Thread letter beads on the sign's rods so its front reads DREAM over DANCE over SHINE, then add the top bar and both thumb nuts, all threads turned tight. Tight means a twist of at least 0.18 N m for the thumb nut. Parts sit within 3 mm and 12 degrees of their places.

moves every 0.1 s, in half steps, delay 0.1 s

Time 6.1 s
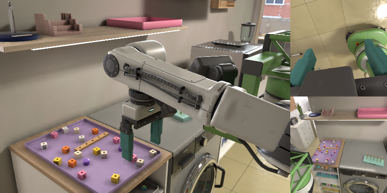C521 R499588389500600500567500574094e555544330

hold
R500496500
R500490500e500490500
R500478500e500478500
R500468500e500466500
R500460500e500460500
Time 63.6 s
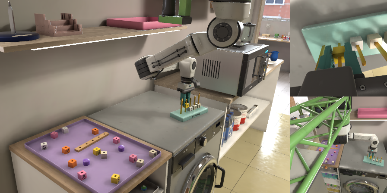C521 R559640589500600500576500566023e504571528

R500534500
R500522500499500498510
R500508500500500500504
hold
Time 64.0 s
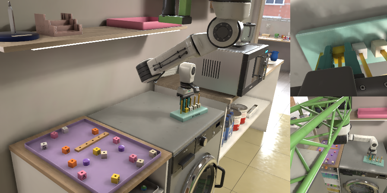C521 R559646589500600500576500566023e505574527

hold
hold
hold
R500500500
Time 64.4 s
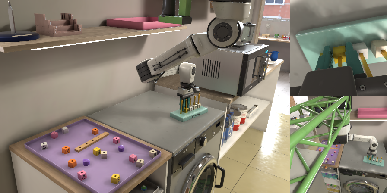C521 R559646589500600501576500565027e505574527

hold
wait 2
R502482499
R502460499
R500432500e483468510
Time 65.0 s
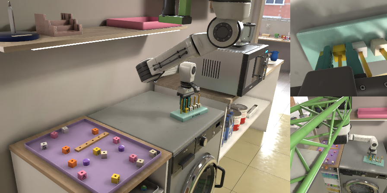C521 R559642589500600501576500565027e504572528

R497412499500502500506e479458512
R492402491499504498500e474454504
R482408474497508499500e467456487
R459442448498516501500e456466454
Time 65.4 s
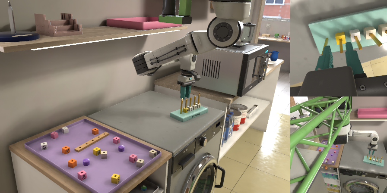C521 R557623586500600500578500563027e499563528

R440478424500524500500e449478419
R430500411500526500500e449484395
R432506410500526500500e455482390
R432508410498526501500e462480387
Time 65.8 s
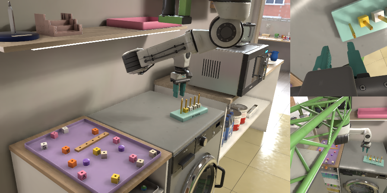C521 R542621567500600501589500546033e488559508

R432512410497526499500e468474384
R432512410497526499500e474470380
R430512411500526500500e484464381
R430512411500524500500e492458381
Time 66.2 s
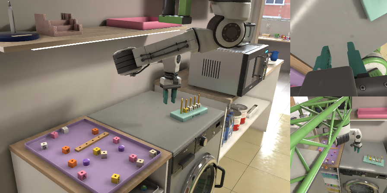C521 R529623550500600500595500530033e483553483

R432512410500524500500
R433512412500526500500
R433512412498526501500
R430514411498526501500
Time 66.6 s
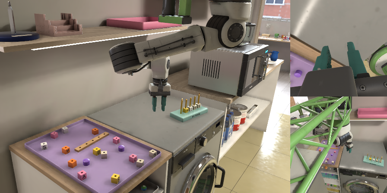C521 R515626532500600500599500512033e485544458

R430514411500526500500e535466395
R430512411500526500500e546482398
R431512413500526500500e554494400
R431512413500526500500e557498409
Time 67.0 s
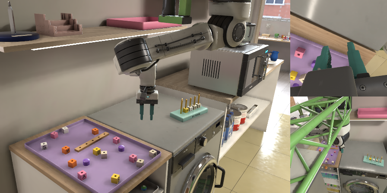C521 R500629513500600500600500493033e494539436

R430512411500526500500e551484425
R432512410498526501500
R432514410498526501500
R433514412500526500500
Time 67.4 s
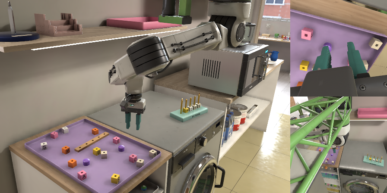C521 R486632494500600500597500475033e503535423

R430512411500526500500
R431512413500526500500
R431514413500526500500
R432514410501526502500e523498479
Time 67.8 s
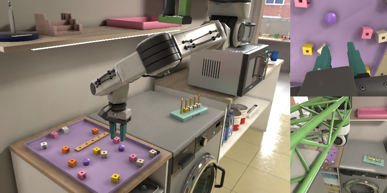C521 R471634475501600500590499457033e510533417

R432512410501526502500
R430512411500526500500
R431512413500526500500
R436512417499526503500e503520501
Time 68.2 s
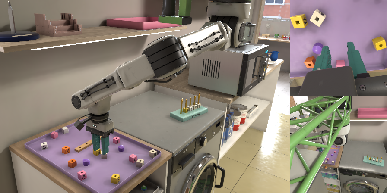C521 R457637456501600500581499441033e513536414

R442512423499524503500e500520504
R453510442498518501500e493516509
R469506460500512500500
R483502480
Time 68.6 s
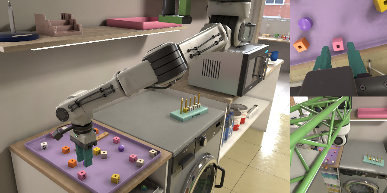C521 R447639444501600500572500431033e512539415

hold
hold
hold
hold
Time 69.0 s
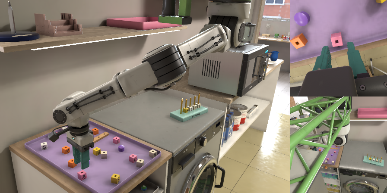C521 R446639442500600500572500430033e512540416

R498514504
R496530505
R498546504
R498550501
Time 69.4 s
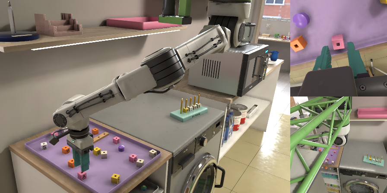C521 R445645443500600500572500430033e511544417

R499546503
R501532502
R500516500
hold
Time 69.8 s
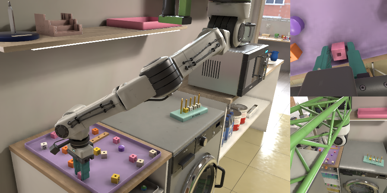C521 R445652443500600500572500430033e511549420

hold
R500498500500500500481
hold
hold
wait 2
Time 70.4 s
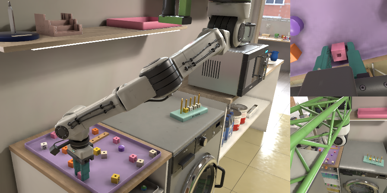C521 R445652443500600500572500430024e511549420

hold
hold
hold
R500482500e501480495
R501462502e500466488
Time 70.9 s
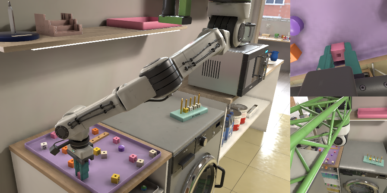C521 R445651443500600500572500430023e511548420

R507436508e506450480
R519424519500500500500e512444474
R537434546e508444479
R558462573e503460489
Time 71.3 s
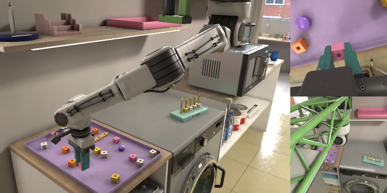C521 R448639446499600500572500430023e512537415

R570480586499502498500e496468498
R571484588e492474502
R573488589502502499500e488480507
R571486588502502499500
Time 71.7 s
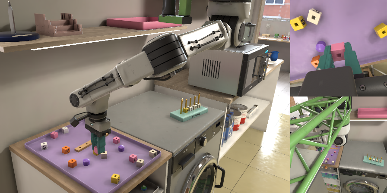C521 R462634464499600499571500430023e511531415

R571486588
R571486590
R570486589499502498500e480524521
R570486589e479534524
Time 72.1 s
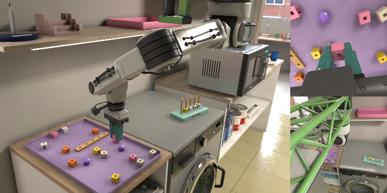C521 R477631483500600500570500429023e507532419

R571486588500502500500e470524535
R571486588
R571486588500502500500
R570486589
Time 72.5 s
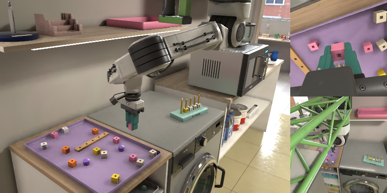C521 R492629501500600500569500428023e499537428

R571486590
R571486588499502498500
R571486588
R571488588502502499500
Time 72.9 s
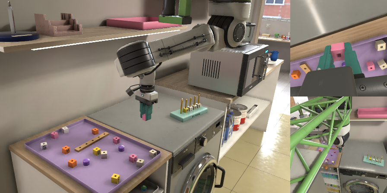C521 R507626520500600499569500427023e490544446

R571486588
R571486588500502500500
R570486589e479528627
R570486589500502500500
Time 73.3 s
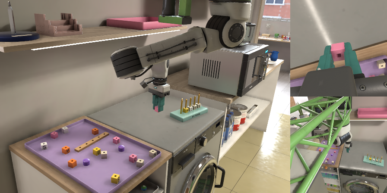C521 R522623539500600500568500426023e484551470

R571486588
R571488588500502500500
R571490588e512506633
R571490588502502499500e520498630
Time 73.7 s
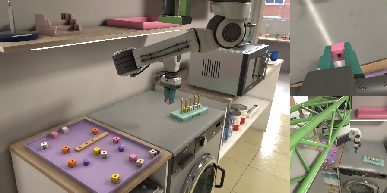C521 R537620558500600499567499426023e485555498

R570492589503502501500e532504623
R571494588e540510613
R568496585500502500500
R563498577
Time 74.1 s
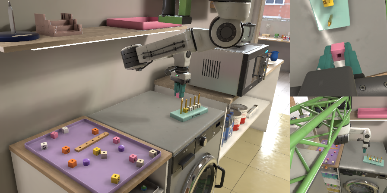C521 R551619576500600500566500425023e493556523

R548500560502502499500
R534500540
R515500521
hold
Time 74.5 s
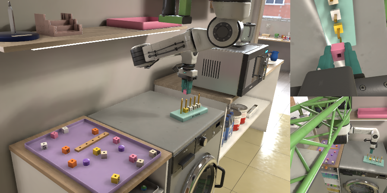C521 R561619588500600500565500424023e499558533

hold
hold
hold
R502510496
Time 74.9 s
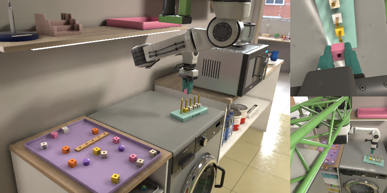C521 R561619588500600500565500424023e499558533

R503520493499500503500
R500528493
R500530496500500500500
R499528498
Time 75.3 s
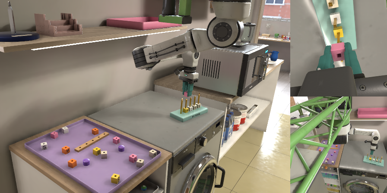C521 R561624587499600500565500424023e500560532

R502526499e502506499
R502526499
R500526500
R500532500
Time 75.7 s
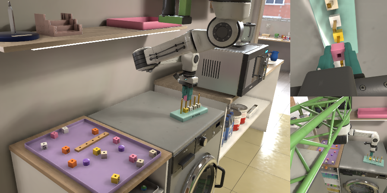C521 R561630587499600500565500424023e500562532

R500536500
R500538500
R500538500
R500530500
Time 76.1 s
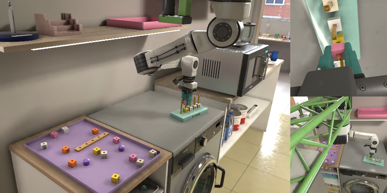C521 R561638587500600500565500424023e502566531

R500520500500500500510
hold
hold
hold
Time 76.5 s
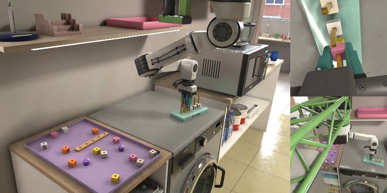C521 R561641587500600500565500424033e503568530

hold
hold
R500482500
R500462500
R500434500
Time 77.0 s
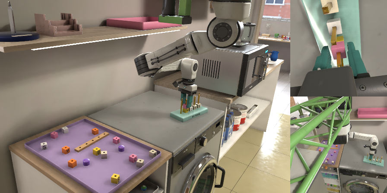C521 R561637587500600500565500424033e502566531

R499416494e482458509
R486418473500506500500e469452491
R474434448500514500500
R461464423500520500500
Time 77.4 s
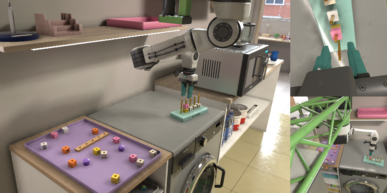C521 R558621582500600500562500421033e496557528

R454492408498522501500
R450508402498524501500
R450512402499524498500
R449516400499524498500e463474389
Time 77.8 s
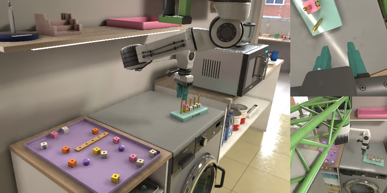C521 R548621562500600500548501412033e486555507

R449518400498524501500
R448516403498524501500
R448516405500522500500
R442518407499522498500
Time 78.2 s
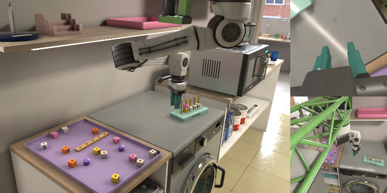C521 R537625541499600500532501405033e481548483

R440518408499524498500
R440518408500524500500
R445516405500522500500e529468370
R449516404500522500500e553498351
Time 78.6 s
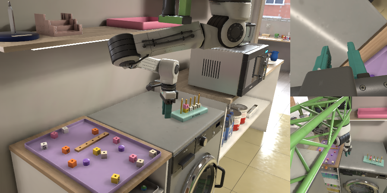C521 R525629521500600500515500401033e484538457

R455516401500524500500e575512345
R458516399498524501500e585508358
R460518398498524501500e579484383
R460518398500524500500e579470399
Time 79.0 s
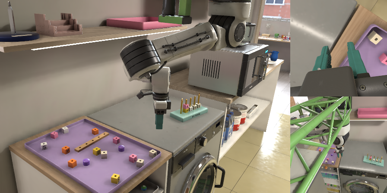C521 R515633500500600500498500400033e500538427

R458518399500524500500e570458418
R454518400500524500500e555448441
R451518403500524500500e542446458
R451516408500522500500e548464459
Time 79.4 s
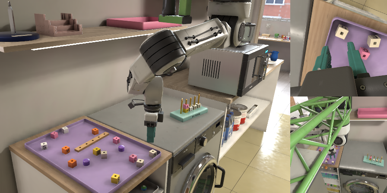C521 R506637479500600500481500402033e513528413

R456514415500520500500e553486461
R465510435500516500500e541492471
R478510455500510500500e530502480
R489504478498506501500e515506491
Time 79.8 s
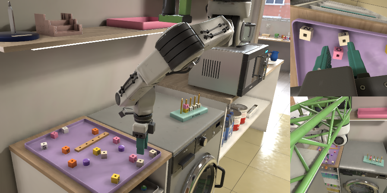C521 R498639465500600500470500405033e522526407

hold
R498498501
hold
hold
hold
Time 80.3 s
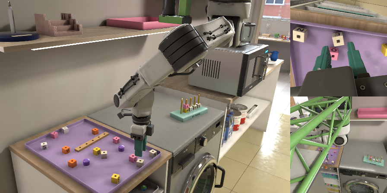C521 R498639464500600499469499405033e522527406

R497514502
R495530503
R495546503
R496552500
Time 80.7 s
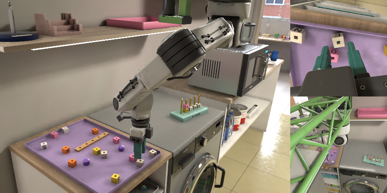C521 R497645464500600499469499405033e521531408

R497548502
R498534501
R500518500
hold
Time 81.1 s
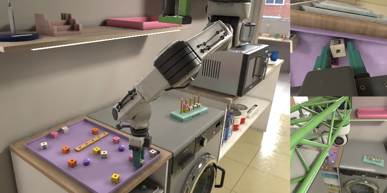C521 R497653464500600499469500405033e520537409

hold
R502498499500500500481
hold
hold
hold
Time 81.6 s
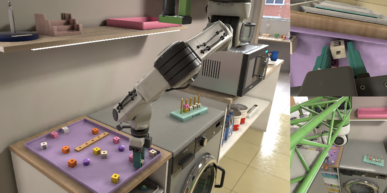C521 R497653464500600499469500405032e520537409

hold
hold
hold
hold
R500482500
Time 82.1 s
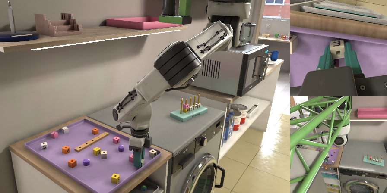C521 R497652464500600499469500405023e520537409

R500462500
R504438507
R511424519500502500500
R528434546502506499500
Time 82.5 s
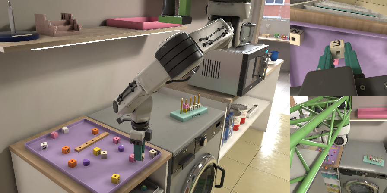C521 R498641466500600499468499405023e520528408

R544458574502508499500
R553476592500510500500
R553480596500510500500e449536543
R552482597500510500500e445546552
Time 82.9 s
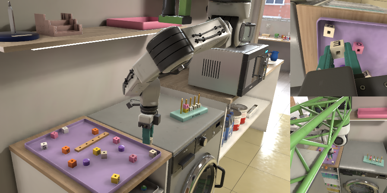C521 R508634484500600500462500408023e512531414

R547484598500510500500e440552567
R540484602500510500500e432548581
R534482603500510500500e434550591
R534482603500512500500
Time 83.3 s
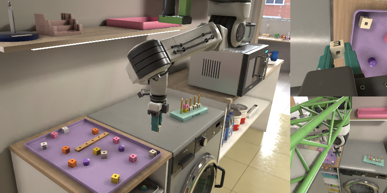C521 R516630505500600500455500411023e499541430

R539484603500510500500
R546486600500510500500
R555486595500510500500
R563484588500510500500
